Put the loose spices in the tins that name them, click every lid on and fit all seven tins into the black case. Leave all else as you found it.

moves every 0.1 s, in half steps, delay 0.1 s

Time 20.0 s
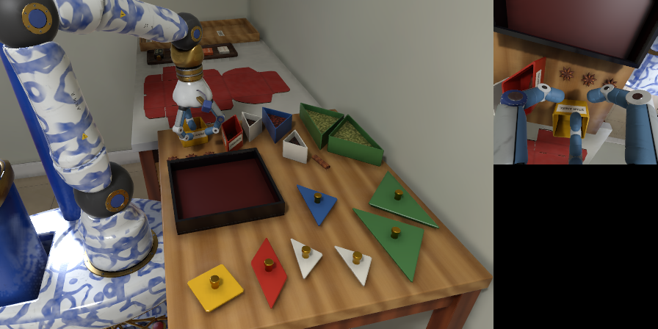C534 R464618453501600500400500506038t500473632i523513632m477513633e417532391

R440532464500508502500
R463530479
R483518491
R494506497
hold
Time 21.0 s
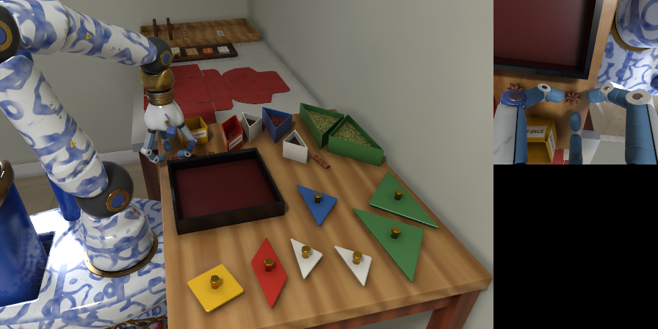C534 R450628445500600500402500518038t500473632i523513632m477513633e408534383

R500522500
R500518500
R500510500
hold
hold
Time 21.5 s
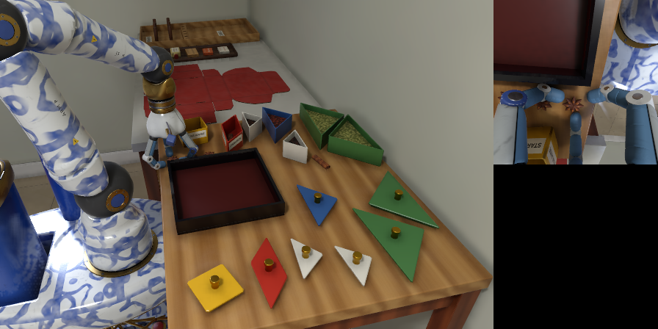C534 R450632445500600500402500521037t500473632i523513632m477513632e410533385

R500504500t500505501i497498501m504498501
R500502500
Ri496498501
R500502498t500503500i496498500m504497500
Rt500503500i496498500m504497500
R500500498t500503500i496498500m504497500
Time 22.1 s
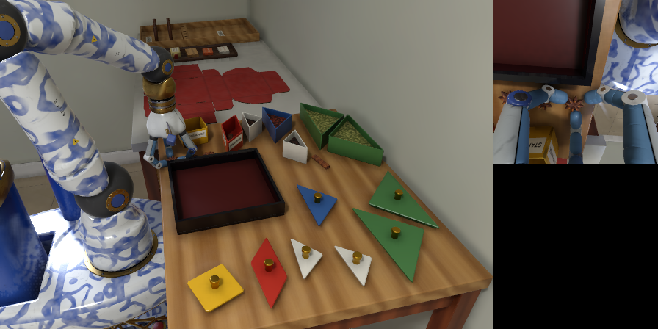C534 R450632445500600500402500521026t500479632i518511632m482511633e410534385

Rt500503500i496498500m504498500
Rt500499500i499500500m501500500
R500502500t500501499i497498498m503498498
Rt500502498i496498497m505497497
Rt500504498i495497497
hold
R500500500t500503499i496498498
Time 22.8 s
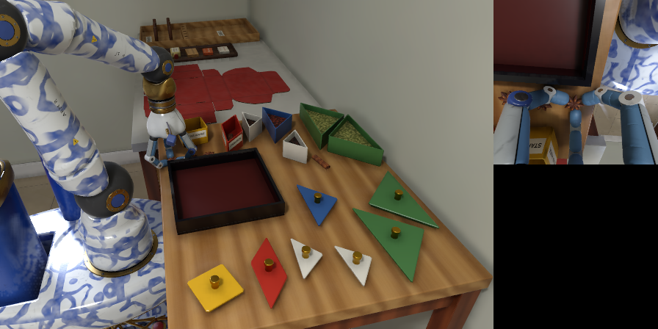C534 R450632445500600500402500521021t500480632i516509632m484509632e410534385

hold
hold
R503480505
R507458516
R519436540
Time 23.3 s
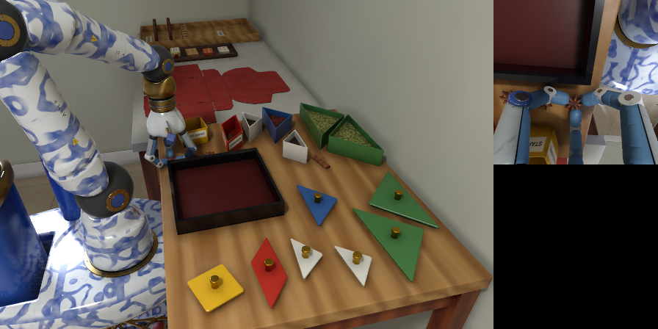C534 R450630445500600500402500521020t500481632i515509631m485509632e409534384

R530428565
R542448586
R545478592
R536506576
R521522549
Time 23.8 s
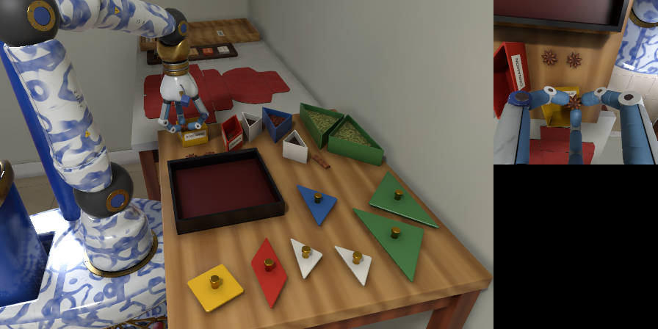C534 R459617463500600499402500521020t500481632i515509632m485509632e420531396

R510518522
Ri498497499m503497498
hold
R500500500
Rt500502499i498498499
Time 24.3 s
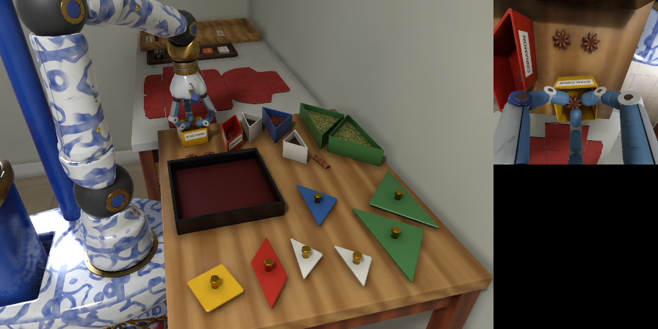C534 R461620470500600500402500521020t500481632i515509632m485509632e426531402

Rt500501500i499499500m501499500
Rt500499500i501500500m499500500
Ri501501500m499501500
Rt500498500i502502500m498501500
Rt500497500i503502500m497502500
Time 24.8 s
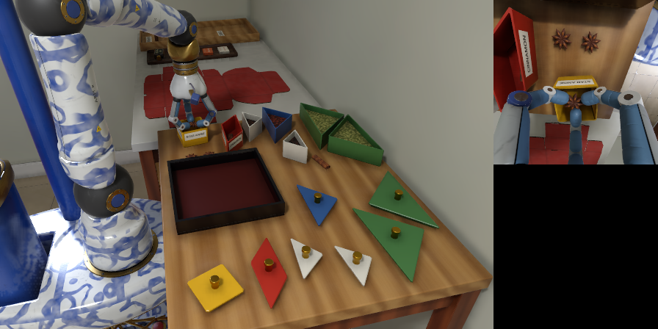C534 R462620470500600500402500521022t500480633i516509632m484509632e426531402

Rt500494500i506503500m494503500
Ri506503500m494504500
Rm495503500
hold
hold
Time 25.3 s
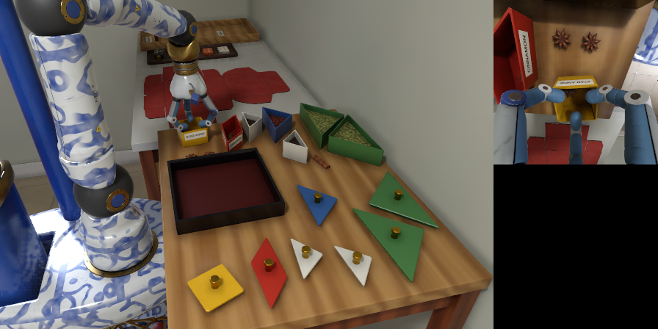C534 R462620470500600500402500521035t500474632i522513632m478513632e426531402

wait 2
R500498500
R501494496
R498490479500496500500
R496488458500490500500
R493492429500480498500
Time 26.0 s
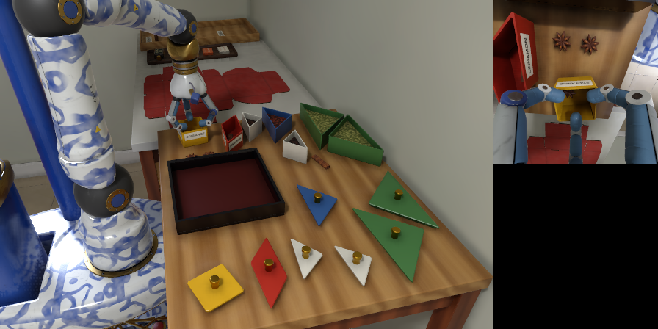C534 R461619468500600500402500520037t500473632i523513632m477514632e424531401

R491500411500472500500
R491512423500476500500
R496520450498486500500
R498516477498494500500
hold
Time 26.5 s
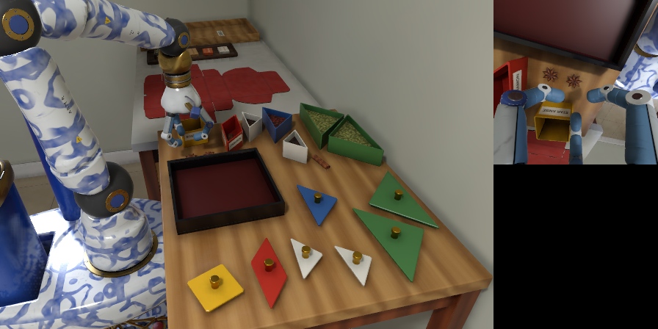C534 R460620450500600501400500501037t500473632i523513632m477514632e413532388

hold
hold
R506508503500488500500t500502500i499500500m501499500
R509518506500476500500t500504498i496498498m504497498
R509530506500476500500t500502500i499500500m501499500
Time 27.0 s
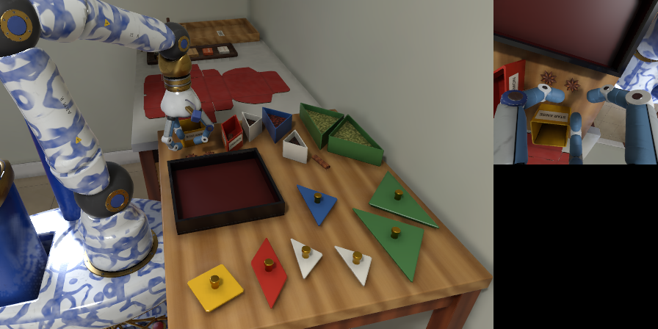C534 R460622450500600500400500497037t500474633i523513632m477514632e414532388

R505536505500482500500t500503499i497498499m503498499
R504534503500490500500t500499501i501500501m499501501
R502528500
R500522500m499501501
R498518500
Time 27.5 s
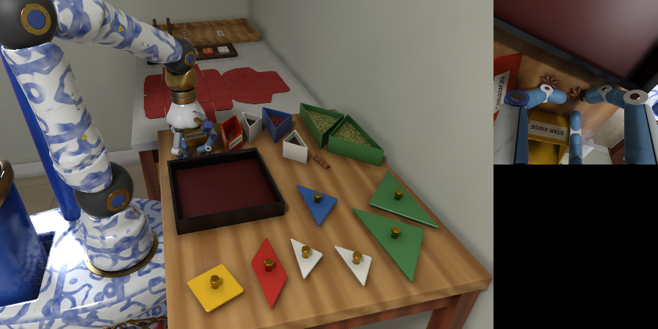C534 R461630451499600500401499483032t500476632i521512632m479512632e418531392

R500510500
R500508498
R500506498500500500500i501501501
Rt500498502
Ri502500501
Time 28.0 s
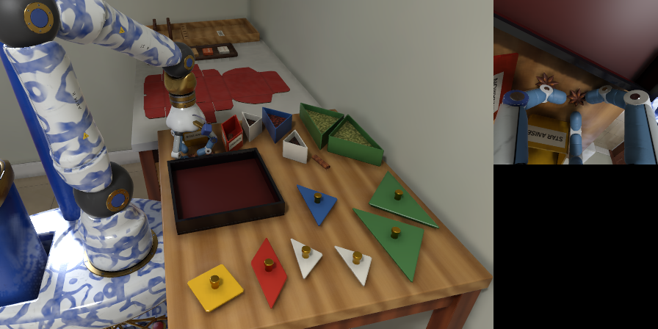C534 R461632451501600500401501483033t500476631i521512632m478513633e419531393

Rt500502501i498498500m502499500
R500504498t500504501i496497500m504497500
R500502498t500504501
Rt500499500i496497500m504497500
R498502498t500498500i501500500m504498500
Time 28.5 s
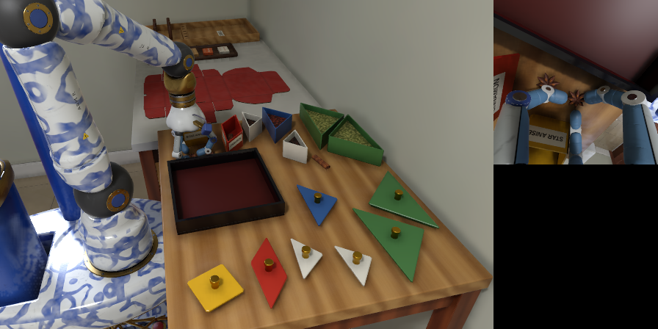C534 R461632451501600500401501483027t500479632i518511633m481511633e419531393

Ri501501500m505498500
R500500498m505498500
Rm505497500
Rt500502500i498499499m501499499
Rt500504499i495497498m503498497
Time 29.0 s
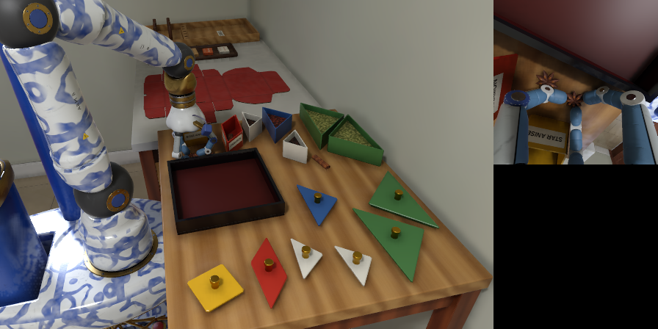C534 R461632451500600500401500483024t500477632i518511633m487508633e419531393

R500502500i496497498
Rm502498499
R500500500m501498499
Ri499500500
hold
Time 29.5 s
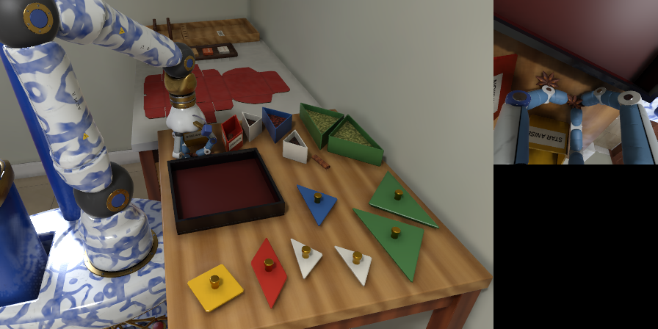C534 R461632451500600500401500483020t500479632i515509631m488508632e419531393

R500502500m501497499
Ri499499499
Rt500503499i498499499
hold
R500496500t500504498i497498498m502496498
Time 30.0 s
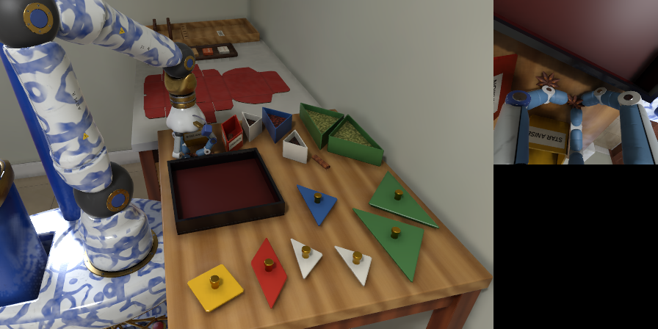C534 R461632451500600500401500483020t500479632i515509632m488508632e419531393

R500476500
R499450504t500503498i499499499m502497499
R498420522t500503499m501497500
R497408546m501497499
R496446583m502497499
